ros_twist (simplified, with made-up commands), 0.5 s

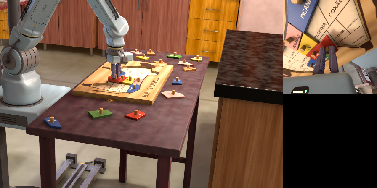R 398 151 56, 0 -1 -100, -62 -78 1, 11. Base. Camera 849 -1405 575, -20 92 -35, 97 23 5

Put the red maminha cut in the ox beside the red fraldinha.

twist: {linear: {x: 0.005, y: -0.005, z: -0.008}, angular: {x: 0.01, y: -0.01, z: -0.02}}
gripper: {position: 0.008}
cmd_vel: {linear: {x: 0.000, y: 0.000}, angular: {z: 0.000}}
